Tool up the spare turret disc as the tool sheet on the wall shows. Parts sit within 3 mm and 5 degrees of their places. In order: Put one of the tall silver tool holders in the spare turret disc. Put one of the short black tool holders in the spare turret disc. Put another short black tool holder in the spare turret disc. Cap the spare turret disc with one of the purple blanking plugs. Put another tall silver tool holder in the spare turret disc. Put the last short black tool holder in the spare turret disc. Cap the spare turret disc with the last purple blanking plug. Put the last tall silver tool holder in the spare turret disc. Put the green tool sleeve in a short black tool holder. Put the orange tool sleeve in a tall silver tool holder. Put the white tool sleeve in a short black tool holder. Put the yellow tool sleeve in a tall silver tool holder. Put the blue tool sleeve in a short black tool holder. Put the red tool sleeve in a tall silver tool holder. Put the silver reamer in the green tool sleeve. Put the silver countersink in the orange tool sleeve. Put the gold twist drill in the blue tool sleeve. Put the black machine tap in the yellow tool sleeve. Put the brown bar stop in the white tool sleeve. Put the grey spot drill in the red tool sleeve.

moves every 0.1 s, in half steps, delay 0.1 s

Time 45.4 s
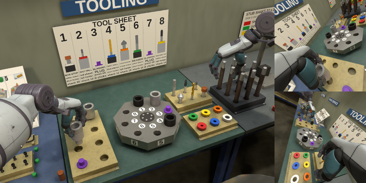C535 R590628463500600500402500519046t522525653i534591655m509591654e704580390 L440647413499600500470500405041t521472653i535411655m508411654e407584279

L610470515500490500500e507494542
L616490515500490500500e510504550
L614492515502490499500e514508556
L616498513500490500500e516510560
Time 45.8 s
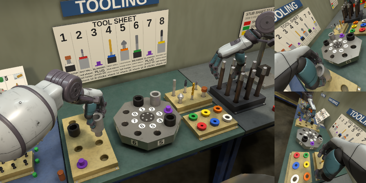C535 R590628464500600500402500519046t522525653i534591655m509591654e704580390 L462643416499600500477500403041t521472653i535411655m508411654e409584289

L616494513502488499500e520508567
L616496513502488499500e525510574
L616496513500488500500e529514579
L616496515500490500500t504468490e536514585
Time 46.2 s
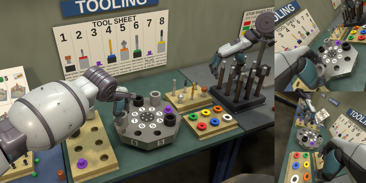C535 R590628463500600500402500519046t522525653i534591655m509591654e704580390 L486643419499600500485500401041t521472653i535411655m508411654e413586304

L616496513500490500500e540514585
L611500512500492500500e544516584
L600506510502494499500e542516574
L569514507502496499500e531514550
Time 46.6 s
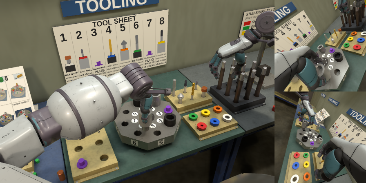C535 R590628464500600500402500519046t522525653i534591655m509591654e704580390 L509644422499600500492499400041t522472653i535411655m508411654e422590321

L535518502e518512525
L509510501
hold
hold
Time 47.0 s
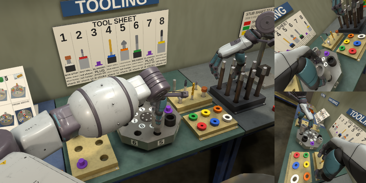C535 R590628464500600500402500519046t522525653i534591655m509591654e704580390 L516648423500600500494500400041t523472653i535410655m508411654e424592324

L501492497500500500500
hold
L502496499
L500504500
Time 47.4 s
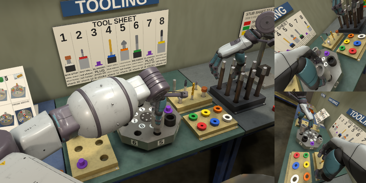C535 R591628464500600500402500519046t522525653i534591655m509591654e704580390 L516648423500600500494500400041t523472653i535410655m508411654e424592324

L498516501
L497526499
L499532498
L499534498
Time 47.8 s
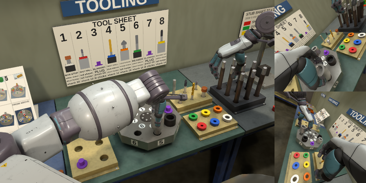C535 R590628464500600500402500519046t522525653i534591655m509591654e704580390 L516652423500600500493500400041t523472653i535410655m508411654e425595323

L500532500e504516499
L500524500e502510499
L502520499t501476494i497514497m500511497e502506499
L501510497t500492499i499505499m500504499
